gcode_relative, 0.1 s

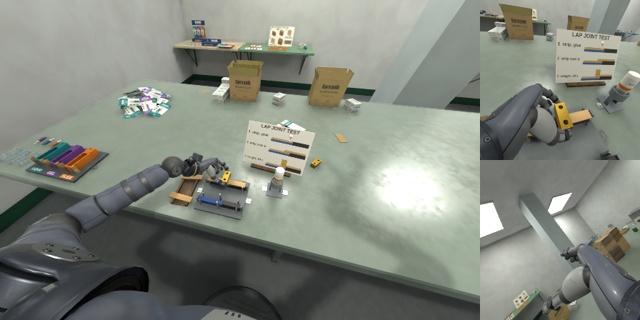R 540 -277 716, 94 33 -2, 31 -88 37, 96, tips 15 -12 123, 21 106 124, 4 106 125, -13 107 122, -28 104 102. L 522 215 74, 4 -68 -73, -100 -6 1, 35, tips 14 -13 124, 15 -80 125, 6 -45 63, -10 -43 56, -22 -42 51. Base. Head 17 45. Camera 128 25 610, 67 21 -71, 30 -95 0

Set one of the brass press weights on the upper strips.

T2 G91 G1 X-0.4 Y-0.1 Z-2.5 A0.0 B0.0 C0.0 S19.1
